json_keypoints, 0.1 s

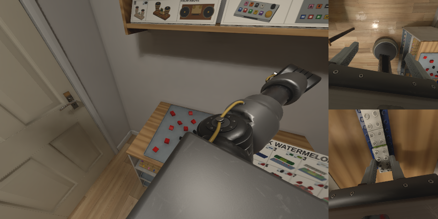R -81 -810 57, 0 0 -100, 30 -95 0, 31. L 585 185 483, 0 0 -100, 0 -100 0, 110. Base. Head -54 41. Camera 99 -69 691, 44 -61 -66, -81 -58 0
{"right": {"points": [-81.1, -809.7, 177.4, -88.9, -785.7, 57.4, -73.8, -834.1, 57.4]}, "left": {"points": [585.5, 185.1, 603.2, 585.4, 120.1, 483.2, 585.3, 250.1, 483.2]}, "base": [0.0, 0.0, 0.000], "head": [-0.950, 0.721]}

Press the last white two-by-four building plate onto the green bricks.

{"right": {"points": [-80.9, -809.6, 177.6, -84.2, -800.3, 57.5, -78.3, -819.4, 57.6]}, "left": {"points": [585.4, 185.4, 603.2, 585.3, 120.4, 483.2, 585.3, 250.4, 483.1]}, "base": [0.1, 0.0, 0.000], "head": [-0.948, 0.721]}
